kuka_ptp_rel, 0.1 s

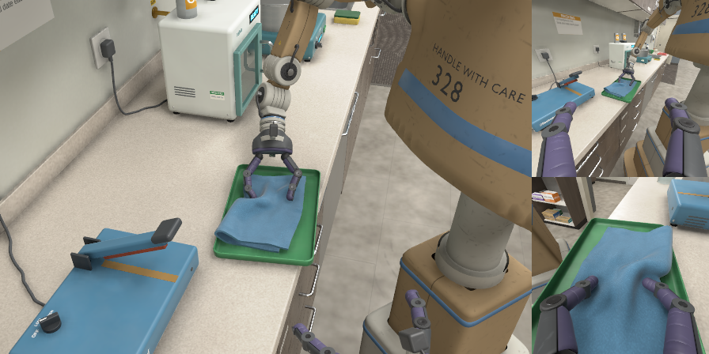R joints -27 76 -37 93 0 35 120, 221 -370 22, 42 70 -58, 86 -51 0, 64, tips 0 -41 146, 0 40 147. L joints 61 42 -72 76 -55 55 120, 377 115 241, -23 -95 -20, -97 22 7, 126, tips 0 75 146, 0 -74 147. Torso joints 674. Camera 671 411 765, -39 -69 -61, -87 49 0

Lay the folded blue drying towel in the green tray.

R: PTP_REL {A1 -3.04, A2 2.49, A3 0.80, A4 4.46, A5 4.12, A6 -3.28, A7 2.66}
R: GRIP(73.0)
R: SET_thumb({thumb_x 0.0, thumb_y -3.4, thumb_z 0.0})
R: SET_index({index_x 0.0, index_y 3.5, index_z 0.0})
